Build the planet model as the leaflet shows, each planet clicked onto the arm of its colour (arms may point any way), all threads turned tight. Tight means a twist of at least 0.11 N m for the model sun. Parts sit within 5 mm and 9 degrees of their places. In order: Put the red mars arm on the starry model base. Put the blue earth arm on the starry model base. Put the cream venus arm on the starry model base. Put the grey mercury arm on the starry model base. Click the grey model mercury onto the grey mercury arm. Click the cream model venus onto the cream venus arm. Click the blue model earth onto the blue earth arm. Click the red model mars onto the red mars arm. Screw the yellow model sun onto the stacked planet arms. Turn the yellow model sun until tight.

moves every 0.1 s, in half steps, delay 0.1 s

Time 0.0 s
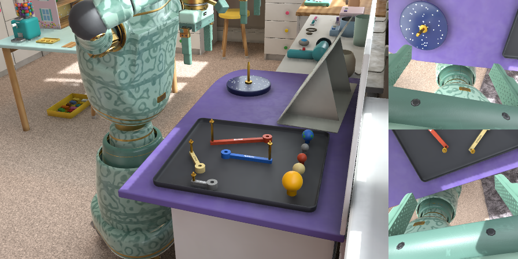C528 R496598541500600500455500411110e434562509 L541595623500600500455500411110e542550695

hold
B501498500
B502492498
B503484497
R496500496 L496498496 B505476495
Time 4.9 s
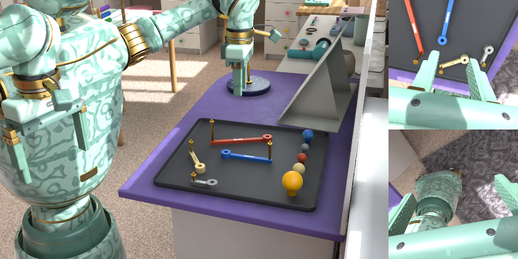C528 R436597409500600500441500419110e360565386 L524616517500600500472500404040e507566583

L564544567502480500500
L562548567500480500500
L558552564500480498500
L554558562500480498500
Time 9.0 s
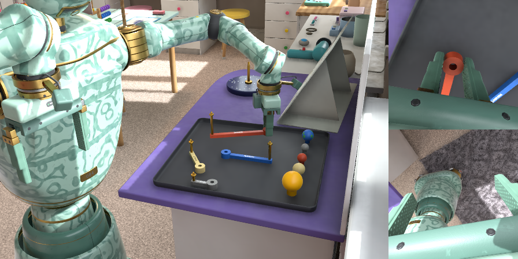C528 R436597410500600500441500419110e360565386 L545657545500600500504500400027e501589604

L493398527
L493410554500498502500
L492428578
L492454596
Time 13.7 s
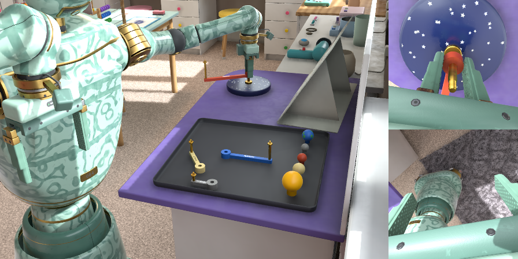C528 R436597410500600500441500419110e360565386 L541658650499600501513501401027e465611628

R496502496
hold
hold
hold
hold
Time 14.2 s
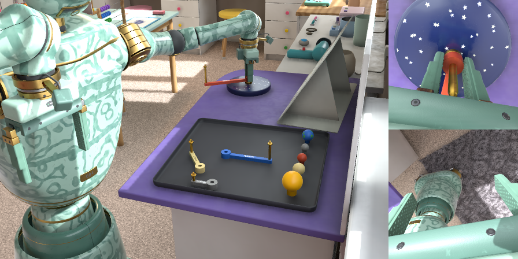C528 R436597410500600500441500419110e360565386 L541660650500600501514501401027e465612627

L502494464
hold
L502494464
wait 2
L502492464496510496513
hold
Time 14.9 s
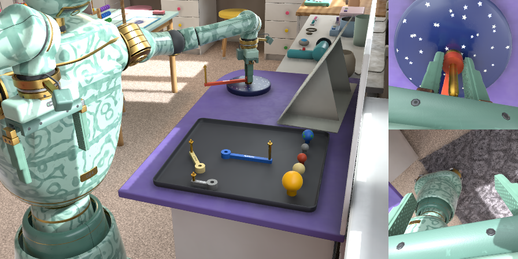C528 R436597410500600500441500419110e360565386 L541661650500600501514500401029e465612628

L502494464498510498500
hold
L502484464
L500466464
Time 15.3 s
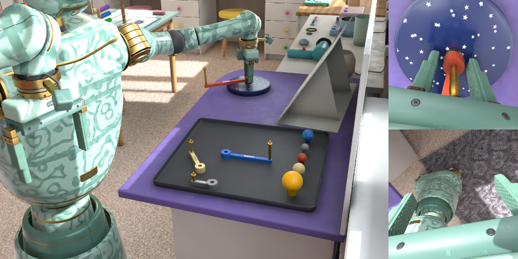C528 R436597410500600500441500419110e360565386 L541661650500600501514501401040e465612628

L500442464
L499422466498510498500
L498408464e566458481
L496396457500512500500
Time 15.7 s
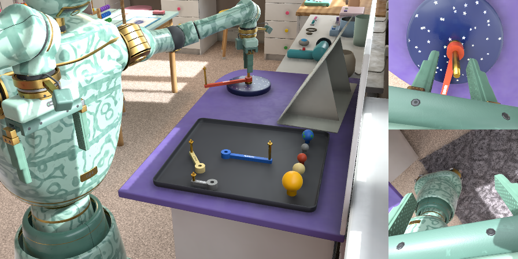C528 R436597410500600500441500419110e360565386 L541649651501600501515501401040e465608628

L490404439500514500500
L481436410500516500500
Re571472509 L476468385500516500500e518468498
L472490377498516502500
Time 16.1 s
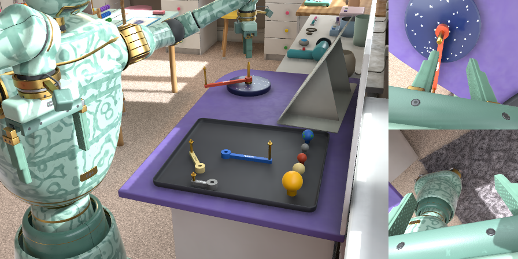C528 R436597410500600500441500419110e360565386 L538633638501600501509501400040e463601630

L472498377498514502500
L472500379496514502500e537496488
L470500378496514502500e546500485
L470498378498514500500e550498483
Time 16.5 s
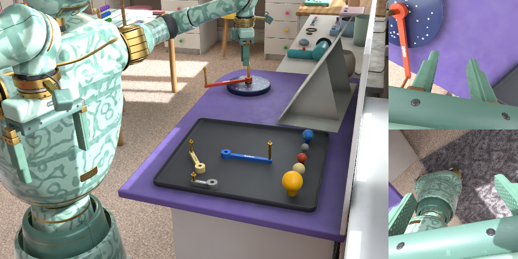C528 R436597410500600500441500419110e360565386 L534633615500600501501501400040e461599631

L472498381498512500500e554492481
L472500381496512502500e558490480
L472500385496510502500e563490476
L472498385498510502500e569492473
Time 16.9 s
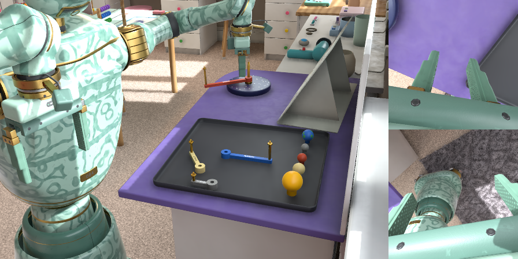C528 R436597410500600500441500419110e360565386 L529634592501600501493501400040e466596630

L472498383498510502500e574490467
L472498385498512502500e576488464
L472500385498512502500e577486458
L472498383498510502500
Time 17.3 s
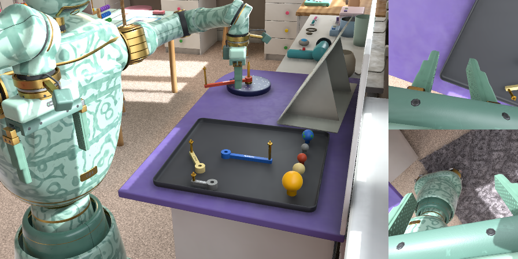C528 R436597410500600500441500419110e360565386 L525634569501600501485501401040e478594624

L472500383498510502500
L472500385498510502500
L472500383498510502500
L470502382498510502500
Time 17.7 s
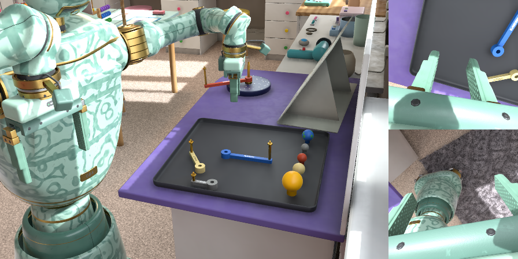C528 R436597410500600500441500419110e360565386 L521635546500600501478501402040e495589611

L471516387498512502500
L475536395498512500500
L476556415498510500500e533512449
L484568444498508502500
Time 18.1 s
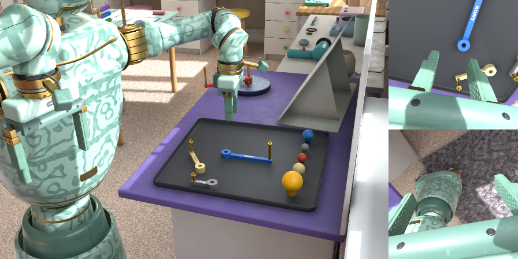C528 R436597410500600500441500419110e360565386 L517640527500600501471501404040e505587597

L489566469
L491554485498502500500
L495536491
hold
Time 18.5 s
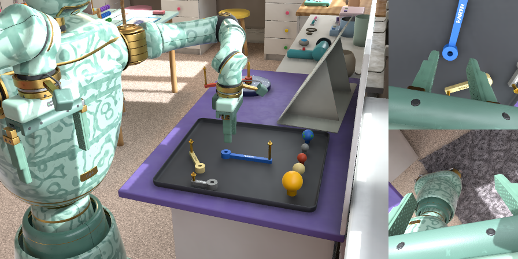C528 R436597410500600500441500419110e360565386 L516653522500600501468501405040e509590591

hold
hold
L492500495
L492502497500500500497
L484518502
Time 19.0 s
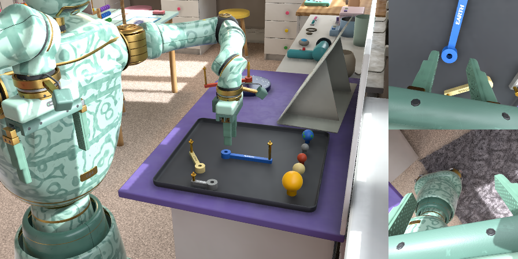C528 R436597410500600500441500419110e360565386 L516654522500600500468500405040e509591591

L477536506502502500500
L477548506
L486550501500502502500
L490540499
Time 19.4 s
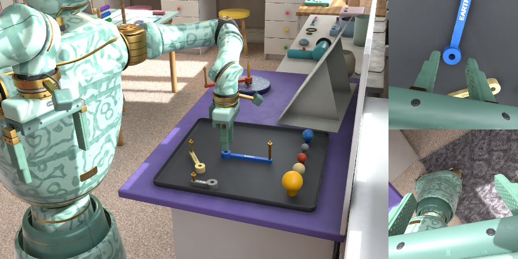C528 R436597410500600500441500419110e360565386 L513662524500600501467501405037e508595592

L492528497500502500500
L494514495
L494506495
hold
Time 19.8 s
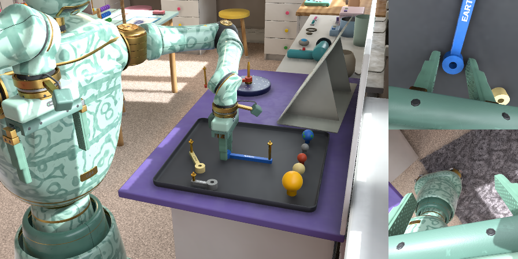C528 R436597410500600500441500419110e360565386 L513667524500600500466500406037e508596592

hold
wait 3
L492498495
hold
hold
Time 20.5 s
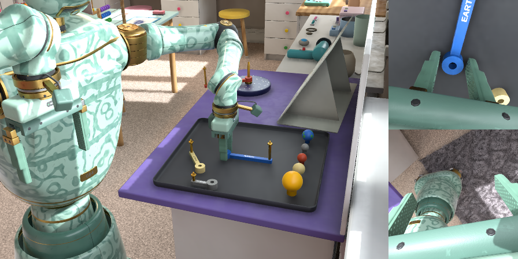C528 R436597410500600500441500419110e360565386 L513667524500600500466500406037e508596592

hold
L494500497500500500480
hold
hold
hold
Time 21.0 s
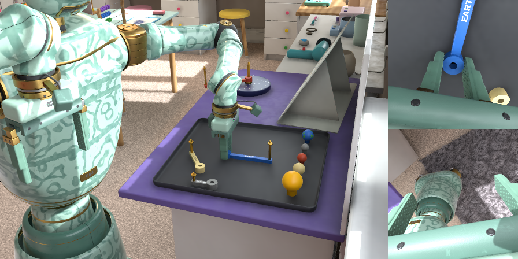C528 R436597410500600500441500419110e360565386 L513667524500600500466500406027e508596592

L492490495
L492472495
L492450497
L492430497
L496414502502502502500
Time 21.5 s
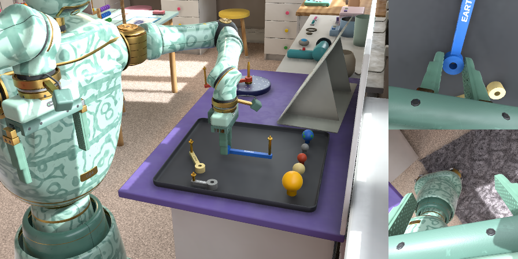C528 R436597410500600500441500419110e360565386 L512660524500600500466500406027e508593593

L499402512502506502500
L501404530502510500500
L507416553502514500500
L513438574502516500500
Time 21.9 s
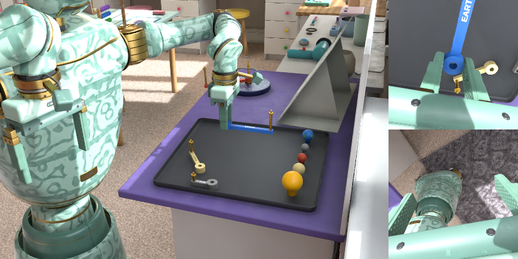C528 R436597410500600500441500419110e360565386 L514640529500600500461500408027e504587600

L517462590500516502500
L520480599500516502500
L522488603502516500500
L520494603502516498500
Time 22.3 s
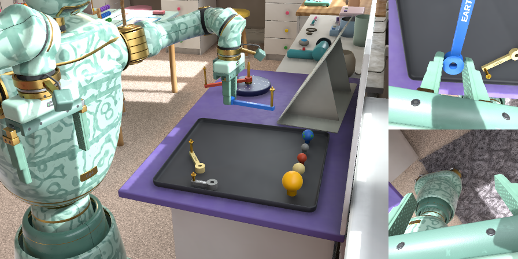C528 R436597410500600500441500419110e360565386 L518634546499600499452499412027e493589612

L520496603502518500500
L521494605502518500500e442522540
L521494605500516500500e449524531
L520496603500516500500e460524522
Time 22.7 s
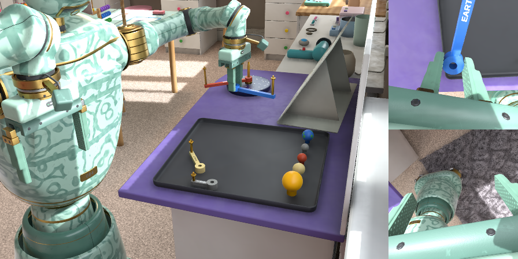C528 R436597410500600500441500419110e360565386 L523633568500600500441499419027e478593624

L519496607502516498500e468520515
L519496607502516498500e483518506
L519496605500516500500e494518501
L519496605500518500500
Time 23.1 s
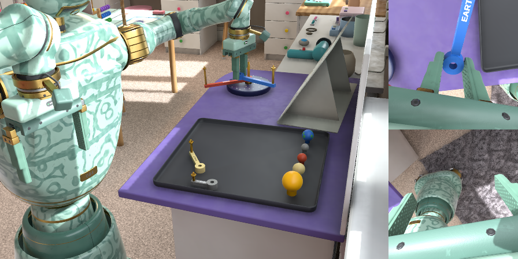C528 R436597410500600500441500419110e360565386 L529633593500600499431499428027e465598630

L519498605500516498500
L519498605500516498500
L519496605500518498500
L520496601502518498500e546496483
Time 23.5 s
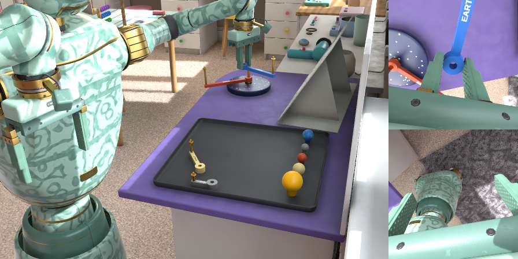C528 R436597410500600500441500419110e360565386 L534633613500600499424499436027e462600631

L518498596502518498500e555492477
L517498590502520498500
L516498578502520498500
L512500558502518498500
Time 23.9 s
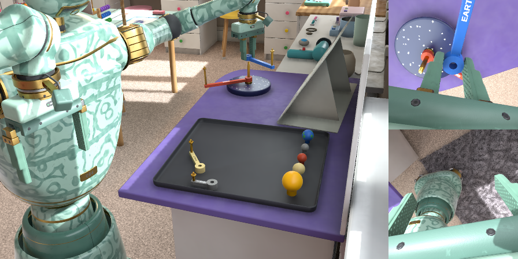C528 R436597410500600500441500419110e360565386 L539632634500600500415500447027e464599630

L505506533502516498500
L499506510500512498500
L497502492
hold
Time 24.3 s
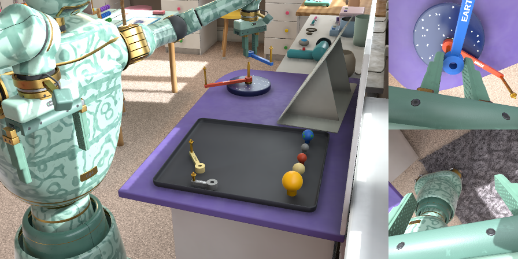C528 R436597410500600500441500419110e360565386 L542634646500600500412500453027e467600629

hold
L497492474
L496496478
L493502487500510498500
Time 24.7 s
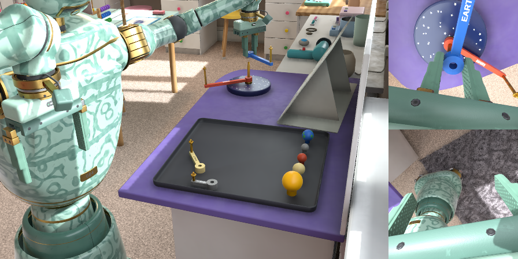C528 R436597410500600500441500419110e360565386 L542635647500600500412500453027e467600629

L493510493
L495516487500510498500
L496518479
L497518474
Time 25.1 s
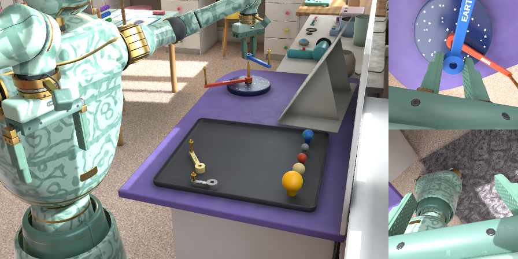C528 R436597410500600500441500419110e360565386 L541639650500600500411500454027e466601629

L499516470
L499518468e553500477
L499524468
L499534468
